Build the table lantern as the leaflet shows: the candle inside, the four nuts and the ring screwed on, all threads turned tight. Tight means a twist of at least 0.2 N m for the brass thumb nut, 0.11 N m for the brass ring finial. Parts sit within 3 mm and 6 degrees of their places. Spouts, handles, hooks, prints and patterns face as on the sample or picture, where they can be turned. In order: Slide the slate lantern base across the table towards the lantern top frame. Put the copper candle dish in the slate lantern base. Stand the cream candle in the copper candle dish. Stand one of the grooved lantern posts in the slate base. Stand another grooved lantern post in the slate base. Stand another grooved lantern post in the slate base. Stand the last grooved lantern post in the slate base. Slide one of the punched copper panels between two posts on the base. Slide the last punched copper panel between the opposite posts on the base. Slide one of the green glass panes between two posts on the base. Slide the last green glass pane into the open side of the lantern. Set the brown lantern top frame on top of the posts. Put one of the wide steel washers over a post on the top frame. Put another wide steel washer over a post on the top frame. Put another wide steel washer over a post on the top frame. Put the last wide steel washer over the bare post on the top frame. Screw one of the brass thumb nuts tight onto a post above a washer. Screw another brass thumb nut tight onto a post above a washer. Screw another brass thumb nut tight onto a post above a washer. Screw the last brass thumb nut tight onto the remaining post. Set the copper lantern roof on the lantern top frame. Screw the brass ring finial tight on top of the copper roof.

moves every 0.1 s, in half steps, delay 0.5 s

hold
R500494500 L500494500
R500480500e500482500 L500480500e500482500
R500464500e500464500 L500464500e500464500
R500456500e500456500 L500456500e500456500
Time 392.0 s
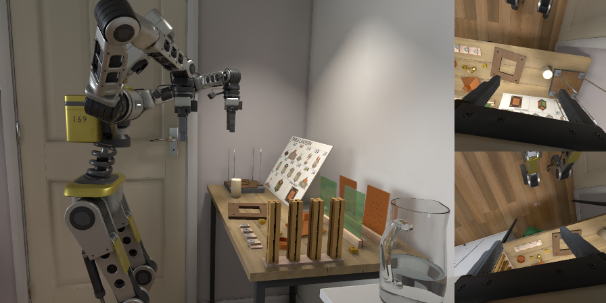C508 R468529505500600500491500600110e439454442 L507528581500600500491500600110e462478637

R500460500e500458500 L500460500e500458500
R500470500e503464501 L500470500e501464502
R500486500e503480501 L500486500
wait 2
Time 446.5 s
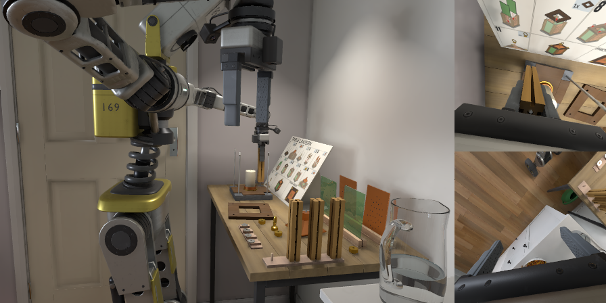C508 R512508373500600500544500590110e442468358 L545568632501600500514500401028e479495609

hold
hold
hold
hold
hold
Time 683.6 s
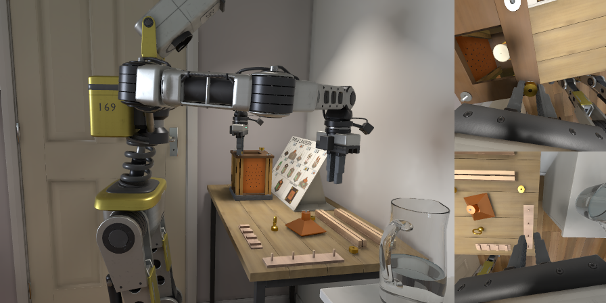C508 R575551456500600500542500409016e524496405 L518554596500600500463500407024e450487616

L500500500500604500500
L502500499500602500500
L502500499500602500500
L502500499500604500500
L500500500500604500500
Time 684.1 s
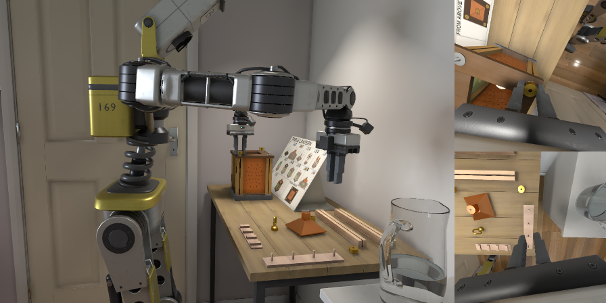C508 R575551456500600500542500409016e524496405 L518554596500600500402500478024e450486616

L500500500500580500500
L500500500500538500500
L502500499500512500500
hold
hold
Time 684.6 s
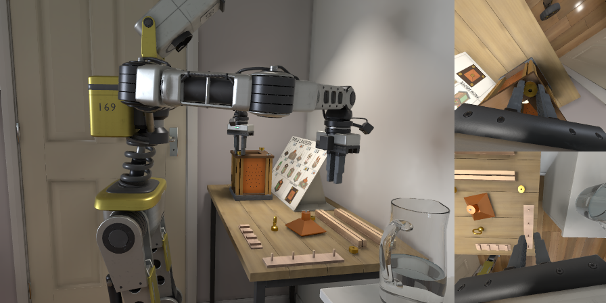C508 R575551456500600500542500409016e524496405 L518555596500600500428500569024e450487616

L500500500500502500510
hold
L500500500
hold
hold
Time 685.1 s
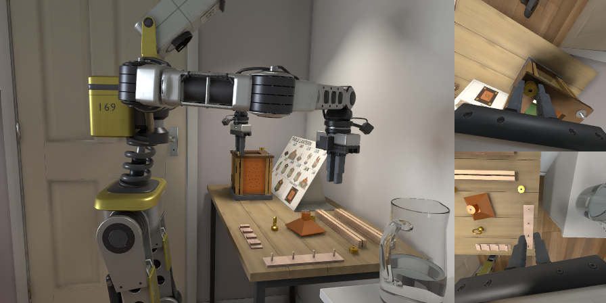C508 R575551456500600500542500409016e524496405 L518555596500600500456500590024e450487616

hold
L500500500500462500500
L500500500500424500500
L500500500500412500500
L500500500500412500500
L500500500500412500500
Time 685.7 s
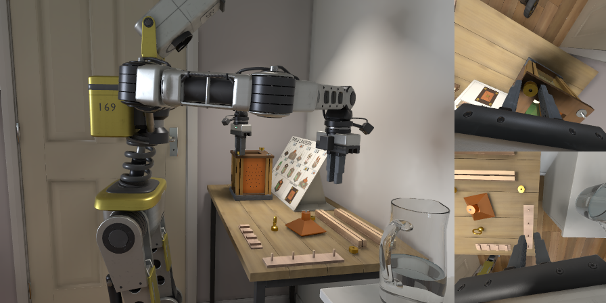C508 R575551456500600500542500409016e524496405 L518554596500600500457500590034e450487616

L500500500500412500500
L500500500500412500500
L500500500500412500500
L500500500500410500500
L500498500500416500500
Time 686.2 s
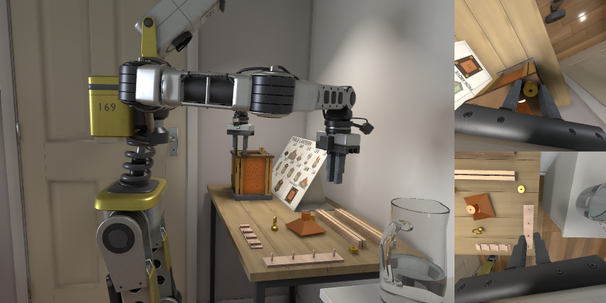C508 R575551456500600500542500409016e524496405 L518555596500600500406500533034e450487616

L500488500500450500500
L500478500500484500500
L506466494500496500500
L513462487500494500500
L532478472500486500500
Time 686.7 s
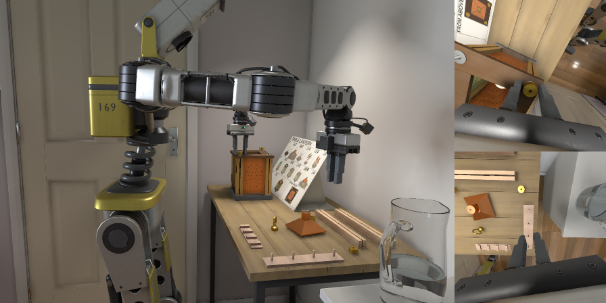C508 R575551456500600500542500409016e524496405 L518554596500600500409500458034e450486616

L550498456500478500500e563590495
L563518442500472500500e585598480
L571528437501468502500e595594467
L570542435501466502500
L568552436502466499500
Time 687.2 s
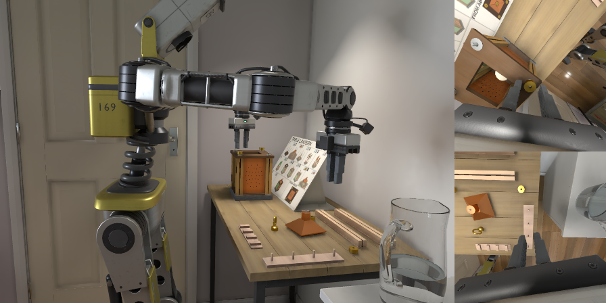C508 R575551456500600500542500409016e524496405 L520547594500600500418500442034e451487616

L565556439501466497500
L563558442499466498503
L563560442500466500500
L563560442500466500500
L564560441499466498500
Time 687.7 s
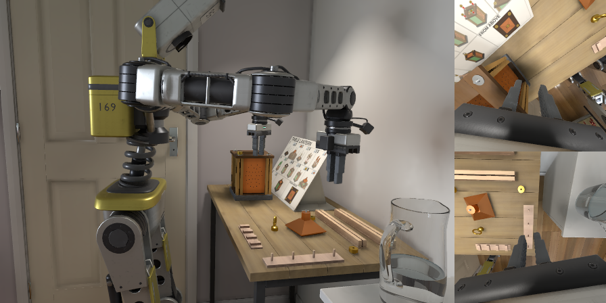C508 R575551456500600500542500409016e524496405 L540556576500600500441500419034e477516607

L563560442501466497500
L563560442501466497500
L564560441499466498500
L564560441499466498500
L563558442500466500500
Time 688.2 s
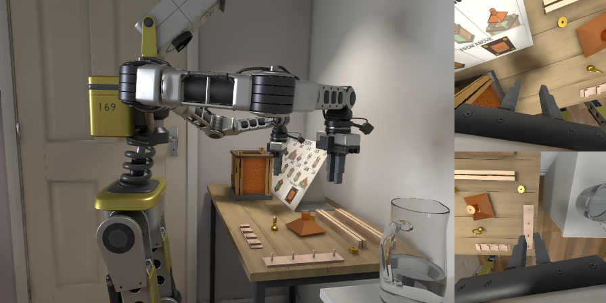C508 R575551456500600500542500409016e524496405 L556570561499600500467500405037e491525594

L557554448500470500500
L549548458501474497500
L535534470501482497500
L522520483499488498500
L510508493
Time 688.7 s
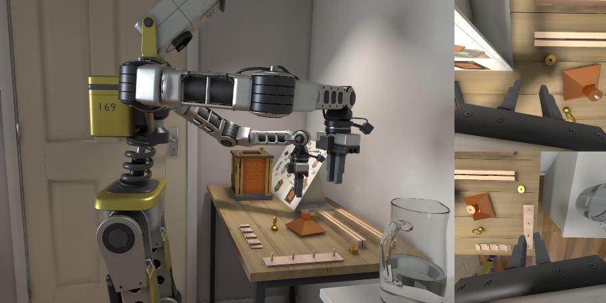C508 R575551456500600500542500409016e524496405 L574587544499600500500500400037e505531573

hold
L501502502
hold
hold
L500506500
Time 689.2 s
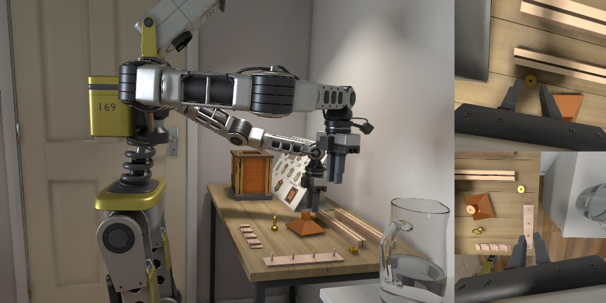C508 R575551456500600500542500409016e524496405 L584597535499600500518500402037e515527552

L498516501
L500530500
L500538500
L501530497
L500520500
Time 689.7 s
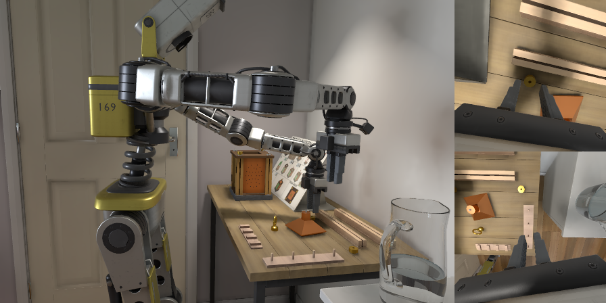C508 R575551456500600500542500409016e524496405 L584597535500600500518500402037e515527551

L500510500
hold
hold
hold
L501500502500500500476
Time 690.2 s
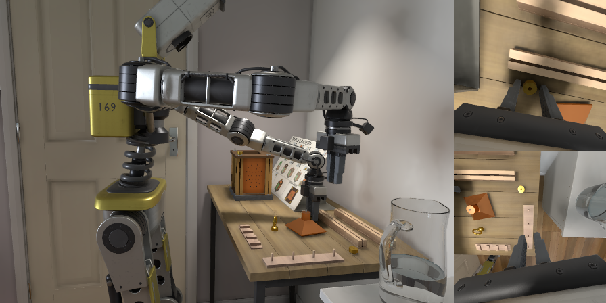C508 R575551456500600500542500409016e524496405 L584605535500600500518500402037e517526545

hold
hold
hold
hold
hold
R493494493 L500488500
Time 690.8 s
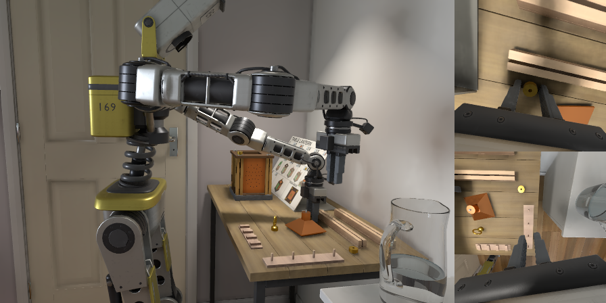C508 R575551456500600500542500409016e524496405 L584605536500600500518500402025e517525543

R485486484 L498474501
R470472469 L494452509500494500500
R456462455 L488432515500488500500
R447454444 L476418530500478500500
R443448439 L465416542500470500500e469512580
R445450441 L460420555498466501500e465510575
R452458448 L453430564498466501500
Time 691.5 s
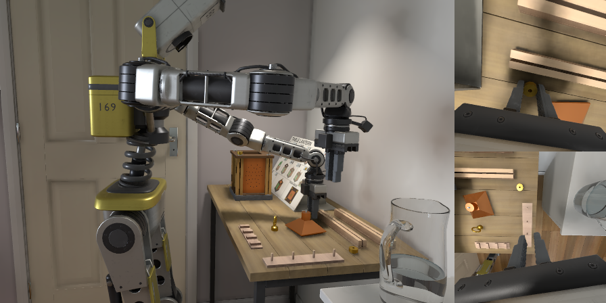C508 R571547453500600500542500409016e522494399 L584599536500600500520500402025e515527551

R467472464 L448438567501466502500
R480482480 L448442570501464502500
R492492491 L449444572498464501500e457480573
R498498497 L446446571498466501500e454458583
L446446571500466500500e453446581
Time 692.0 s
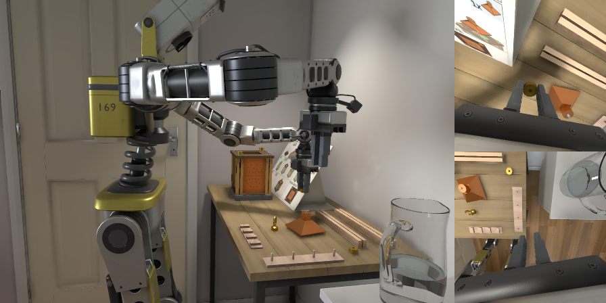C508 R558535438501600501542500409016e513490384 L575580547501600500543500410025e508530569

L446444571498466501500e450444573
L446444571498466501500e446446564
L447448573498466501500
L445456577498464501500
L442466579500464500500
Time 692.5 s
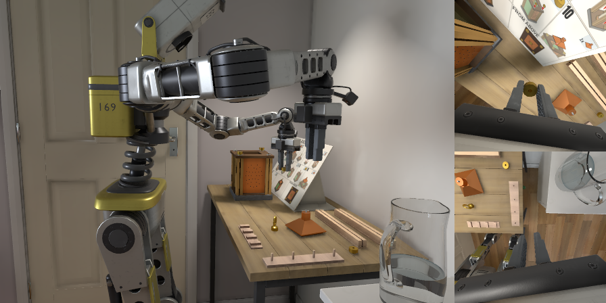C508 R554532434500600500542500409016e508489379 L560564567501600501570500429025e496525590

L440476580500466500500
L439484583501466502500
L438488584501466502500
L438488584500466500500
L439486583500466500500
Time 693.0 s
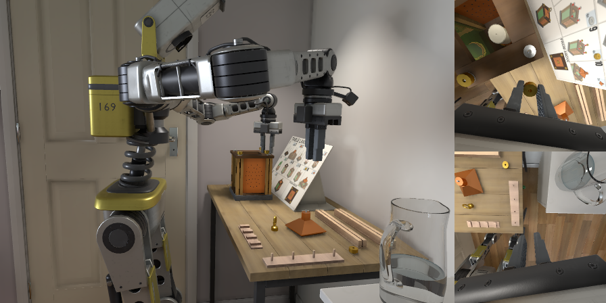C508 R554532434500600500542500409016e509489379 L543549589501600500591499460025e475510610

L439486583500466500500
L444488575500470500500
L452490565500474500500
L466494546500482500500
L480496528501490502500
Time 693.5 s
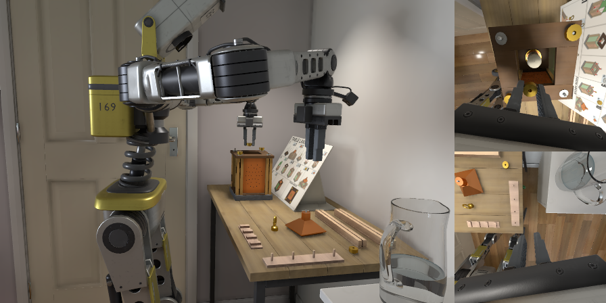C508 R554532434500600500542500409016e509489379 L526545613500600500600500492025e453492616

L492498513501494502500
L497500502
hold
hold
hold
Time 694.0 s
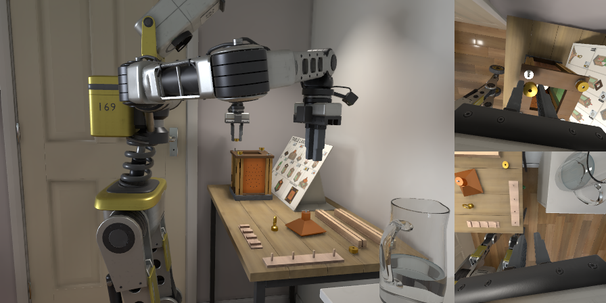C508 R554532434500600500542500409016e509489379 L514543628500600500599500513025e444478615

hold
L500510500
L500522500
L500532500
L498534501
L498528501
L500520500
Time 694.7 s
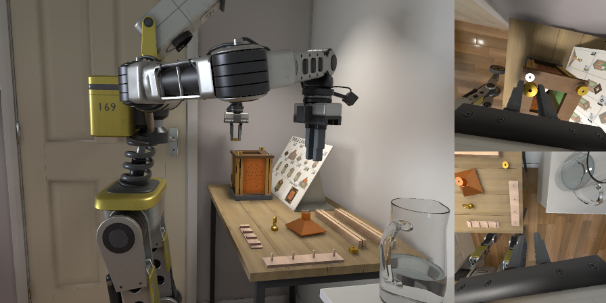C508 R554532434500600500542500409016e509489379 L514544628500600500599500514025e444478615

L500516500
L500512500
L500506500
hold
L500502500
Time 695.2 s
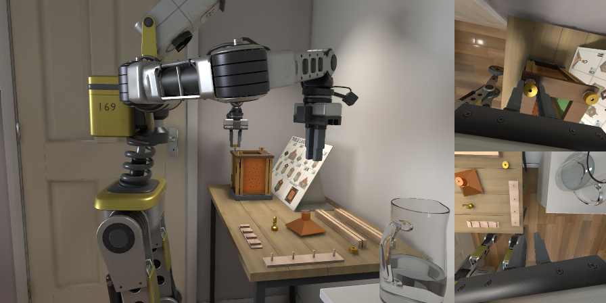C508 R554532434500600500542500409016e509489379 L514552628500600500599500514025e445479615

hold
L500502500500508500500
L502502499500544500500
L502502499500582500500
L502502499499598498500
L502502499500600500500
L502502499500600500500
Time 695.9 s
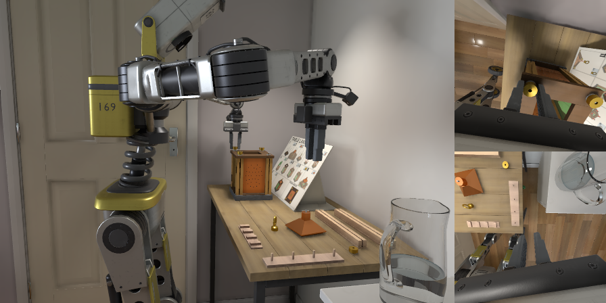C508 R554532434500600500542500409016e509489379 L513553628500600500599500514025e445479615

L502502499500602500500
L500502500500602500500
L500502500500602500500
L500502500500602500500
L500502500500602500500
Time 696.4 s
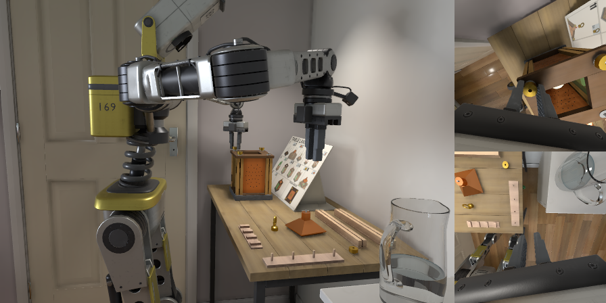C508 R554532434500600500542500409016e509489379 L514553628500600501579500438025e445480615

L500502500500600500500
L500502500500600500500
L500502500500602500500e498510501
L500502500500602500500
L500502500500600500500
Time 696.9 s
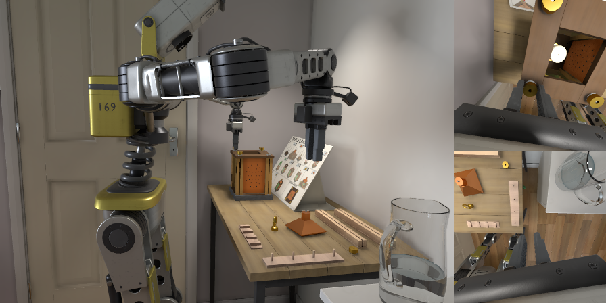C508 R554532434500600500542500409016e509489379 L514553628500600500503500400025e445480615

L500502500500600500500
L500502500500602500500
L500502500500602500500
L500502500500600500500
L500502500500600500500
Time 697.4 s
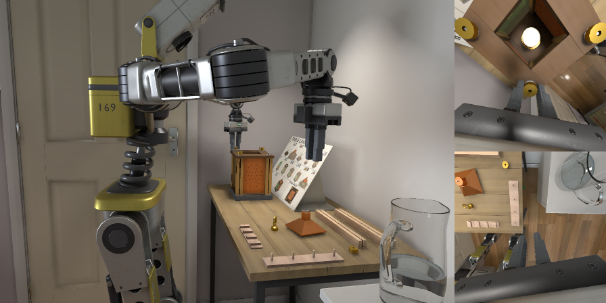C508 R554532434500600500542500409016e509489379 L514553628500600500414501449025e445481615

L501502502500602500500
L501502502500596500500
L501502502502558499500
L501502502502520499500
hold
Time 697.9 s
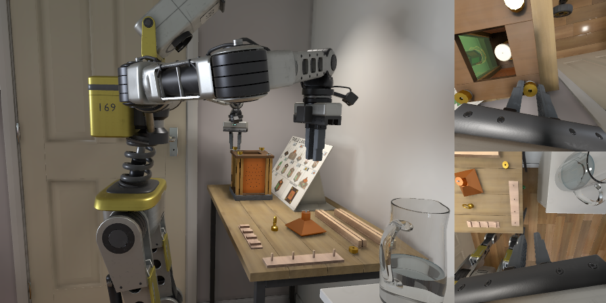C508 R554532434500600500542500409016e509489379 L513553628500600500409500542025e444481615

hold
L500502500500498500510
L500502500500498500506
hold
hold
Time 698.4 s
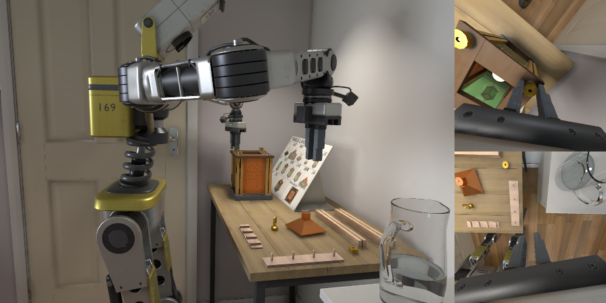C508 R554532434500600500542500409016e509489379 L513553628500600500445500584025e444481615

L501500502500492500500
L501500502500454500500
L500500500500414500500
L500500500500396500500
L500500500500392500500
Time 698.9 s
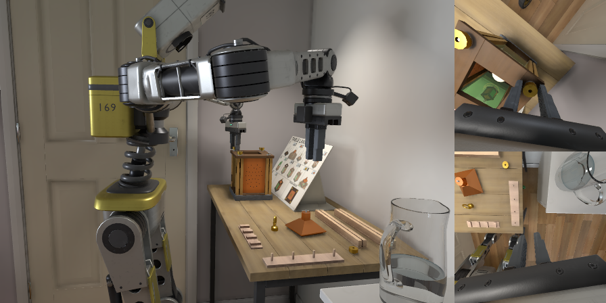C508 R554532434500600500542500409016e509489379 L513554628500600500445500584031e444481615

L500500500500392500500
L500500500500394500500
L500500500500394500500e498506501
L500498500500392500500
L502500499500392500500
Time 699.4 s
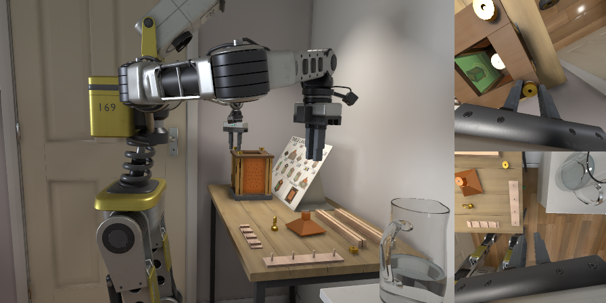C508 R554532434500600500542500409016e509489379 L513554628500600500410500543031e445480615

L500502500500392500500
L500500500500392500500
L500498500500394500500
L500500500500394500500
L500500500500392500500
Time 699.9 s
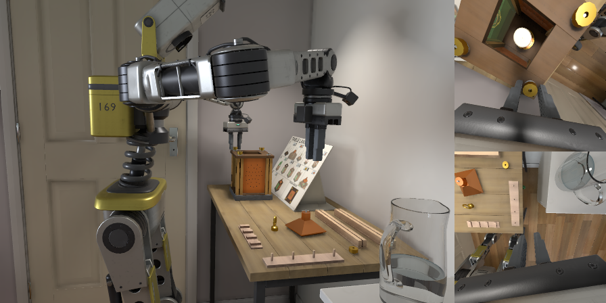C508 R554532434500600500542500409016e509489379 L513554628500600500417500444031e445481615

L500500500500392500500
L500500500500392500500
L500500500500392500500
L500500500500394500500
L500500500500394500500
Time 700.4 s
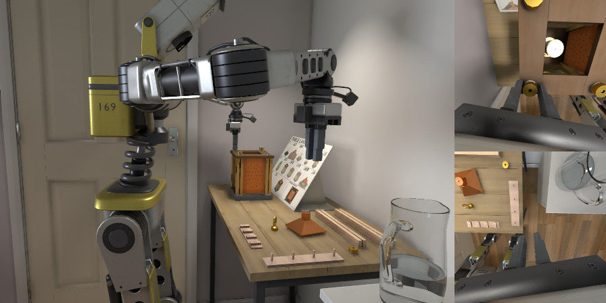C508 R554532434500600500542500409016e509489379 L513554628500600500515500401031e445480615

L500500500500392500500e500502500
L500500500500392500500
L500500500500394500500
L500500500500394500500
L500500500500400500500
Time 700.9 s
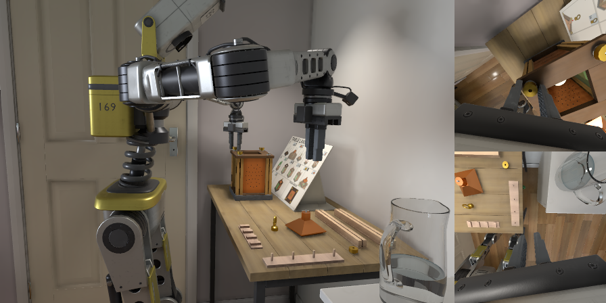C508 R554532434500600500542500409016e509489379 L514554628500600500588500452031e445479615

L500500500500438500500
L500500500500478500500
hold
hold
L500500500500502500481
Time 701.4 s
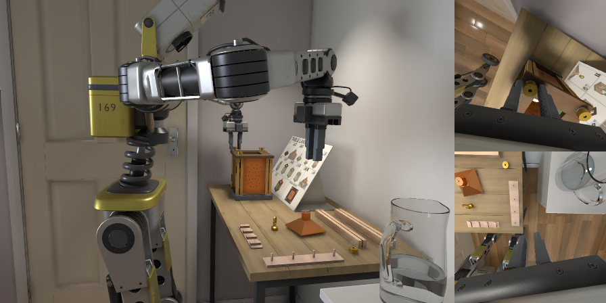C508 R554532434500600500542500409016e509489379 L513554628500600500581500559031e445478615

hold
hold
hold
L500500500500506500500
L500500500500544500500
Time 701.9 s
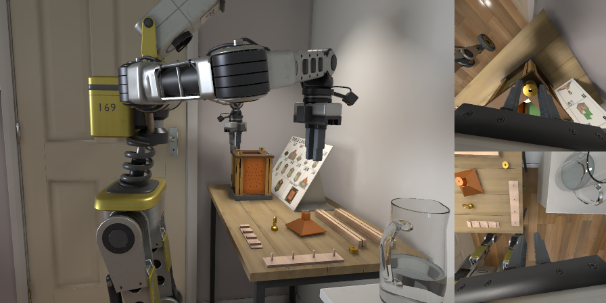C508 R554532434500600500542500409016e509489379 L514554628501600500569499573031e445478615

L500500500500586500500
L500500500500604500500
L500500500500608500500
L500500500500608500500
L500500500500608500500e497512502
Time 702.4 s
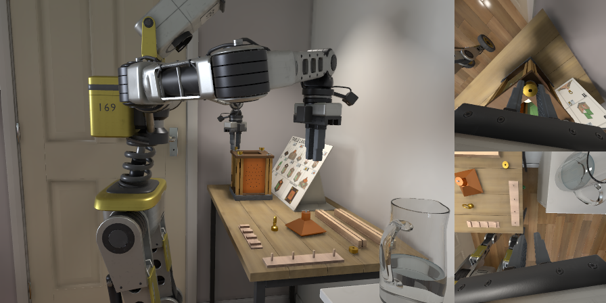C508 R554532434500600500542500409016e509489379 L514554628501600500574499568025e445478615

L500500500500608500500
L500500500500606500500
L500500500500606500500
L500500500500608500500
L500500500500608500500
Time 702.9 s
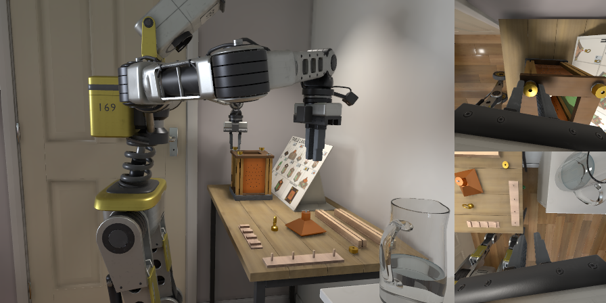C508 R554532434500600500542500409016e509489379 L514554628500600500597500475025e445480615

L500500500500608500500
L500500500502608499500
L500500500502608499500
L500500500500606500500
L500500500500606500500
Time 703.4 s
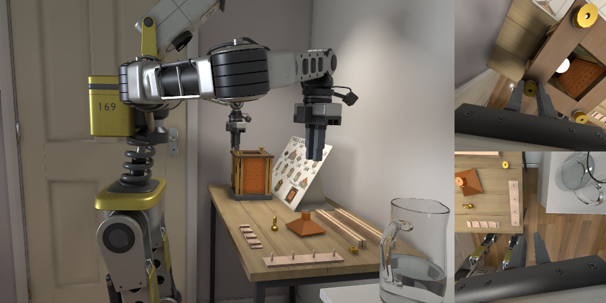C508 R554532434500600500542500409016e509489379 L513554628500600500529500404025e445480615

L500500500500608500500
L500500500500608500500
L500500500500608500500
L500500500500608500500
L500500500500606500500
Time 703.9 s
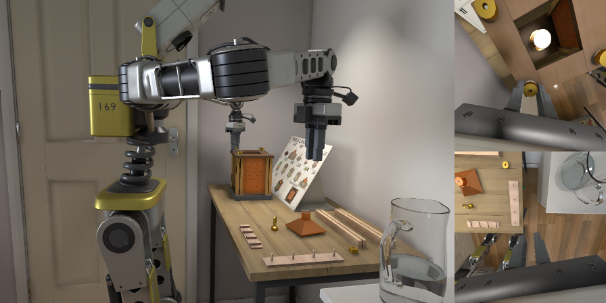C508 R554532434500600500542500409016e509489379 L513554628500600500441500419025e445480615

L500500500500606500500
L500500500500608500500
L500500500500600500500
L500500500500562500500
L500500500500522500500
